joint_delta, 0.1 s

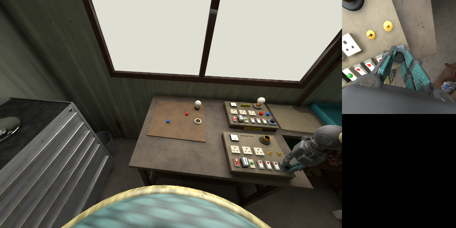R joints 160 46 -19 128 108 33 65, 486 -506 83, 1 -1 -100, -59 -81 0, 23. Torso joints 639. Base. Camera 131 13 691, 70 12 -71, 17 -99 0

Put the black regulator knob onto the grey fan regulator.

R501500500500501501499511 B500500500
